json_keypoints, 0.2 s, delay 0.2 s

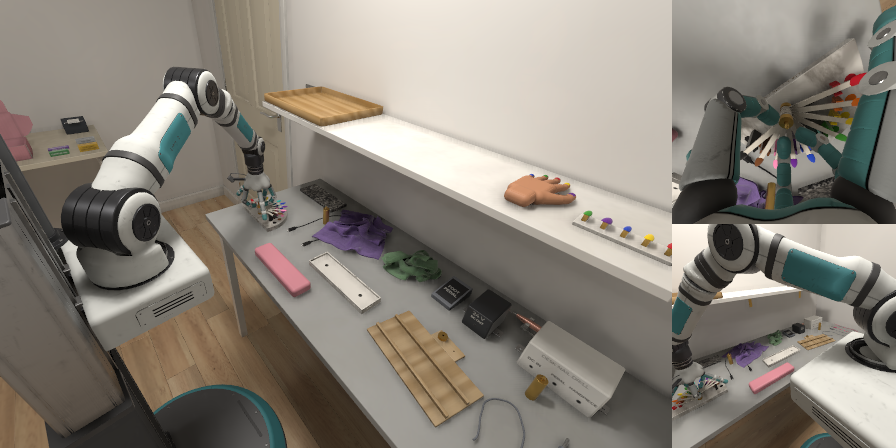R 567 403 61, 0 0 -100, 100 -7 0, 28, tips 0 -22 132, 112 -36 129, 13 18 133, -13 17 133, -113 -37 129. Base. Camera 17 -599 745, 58 59 -57, 73 -68 4
{"arm": {"points": [566.7, 402.5, 181.3, 543.2, 404.2, 61.2, 591.0, 400.8, 61.4], "thumb": [0.0, -22.1, 132.3], "index": [112.4, -36.5, 129.1], "middle": [12.9, 18.0, 132.8], "ring": [-12.7, 17.5, 133.1], "little": [-112.6, -36.5, 129.4]}, "base": [0.0, 0.0, 0.000]}

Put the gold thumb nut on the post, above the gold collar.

{"arm": {"points": [556.5, 343.1, 220.1, 543.6, 348.9, 98.5, 591.8, 349.9, 103.0], "thumb": [0.0, -22.5, 132.8], "index": [112.3, -36.1, 129.2], "middle": [12.9, 17.8, 132.8], "ring": [-12.8, 17.6, 133.0], "little": [-111.9, -36.5, 130.0]}, "base": [-0.1, -0.2, 0.000]}
